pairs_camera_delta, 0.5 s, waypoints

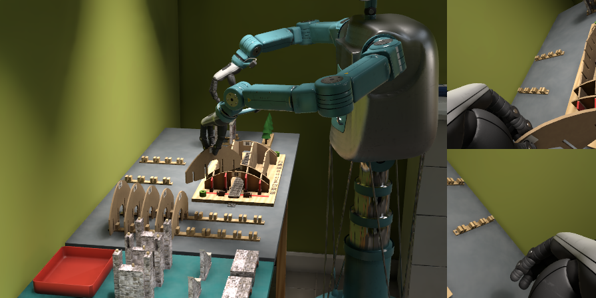R 0 -191 2578, 0 95 31, -100 1 -3, 26, tips 15 27 124, 24 67 126, 7 67 126. L -32 2 2022, -6 93 35, 72 28 -64, 0, tips 15 -38 124, 24 -51 126, 7 -53 125. Base. Camera 817, 0 -95 -31

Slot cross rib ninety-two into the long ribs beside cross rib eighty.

R: position x=+0 y=+0 z=+0 grip=+1 thumb thumb_x=+0 thumb_y=+0 thumb_z=+0 index index_x=+0 index_y=+0 index_z=+0 middle middle_x=+0 middle_y=+0 middle_z=+0 | L: position x=+50 y=-40 z=+112 rotation rx=+0.2 ry=+31.4 rz=+10.0 thumb thumb_x=+1 thumb_y=-10 thumb_z=-3 index index_x=-2 index_y=+6 index_z=-3 middle middle_x=-1 middle_y=+5 middle_z=-2 | base forward=+0 left=+0 turn_left=+0.0
